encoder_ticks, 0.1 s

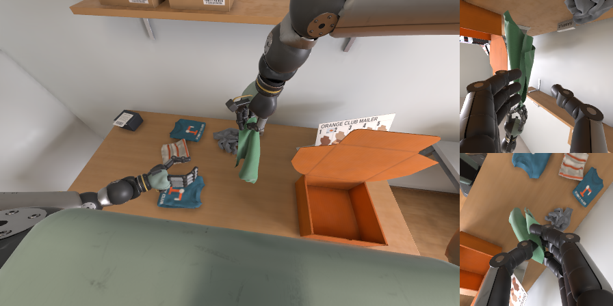R joints 122 24 -99 117 -68 19 148, 458 -3 1281, 13 20 -97, 76 61 23, 0, tips 0 -4 144, 23 -1 145, 0 10 150, -23 -1 145. L joints 41 89 -108 131 30 16 -46, 375 197 1110, 61 -77 -21, 78 62 1, 47, tips 0 33 145, 23 -31 147, 0 -32 147, -23 -32 147. Torso joints 919. Base. Head 7 57. Camera 123 11 1632, 53 7 -84, 13 -99 0
3433,2319,920,3376,1270,2262,3735,0,0,-4,144,23,-1,145,0,10,150,-23,-1,145,2516,3066,821,3542,2386,2232,1523,47,0,33,145,23,-31,147,0,-32,147,-23,-32,147,919,0,0,2048,2132,2699

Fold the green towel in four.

3433,2319,920,3376,1269,2262,3735,0,0,3,140,23,-1,144,0,-2,144,-23,-1,144,2516,3065,821,3541,2386,2232,1524,46,0,33,145,23,-31,147,0,-32,147,-23,-32,147,919,0,0,2048,2133,2699
